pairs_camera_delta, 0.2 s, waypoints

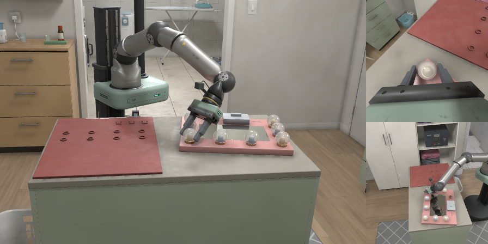R 24 43 1337, -54 82 -21, -68 -28 67, 55. Base. Camera 563, 3 -94 -35

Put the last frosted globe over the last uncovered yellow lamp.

position x=+0 y=-1 z=+0 rotation rx=+0.4 ry=+0.0 rz=+0.2 | base forward=+0 left=+0 turn_left=+0.0
